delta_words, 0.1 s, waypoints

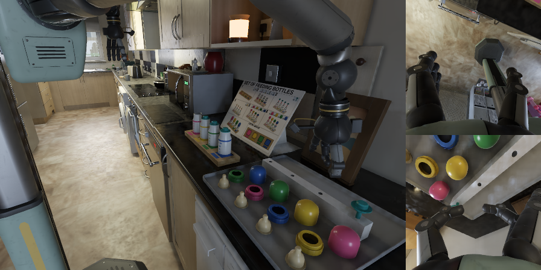R 321 282 468, 13 99 -4, 27 1 96, 31, tips 0 -26 128, 23 103 129, 0 23 130, -23 101 130. L -410 31 1101, 0 100 1, 63 1 -77, 126, tips 0 76 145, 23 -74 147, 0 -74 147, -23 -74 147. Base. Camera 1331, 0 37 93, 100 0 0

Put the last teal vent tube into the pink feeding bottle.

R right 44 down 17 near 65 tipnear 3 open 1t500499500i500500500m500500500r500501499 L right 1 tipaway 0 B500500500
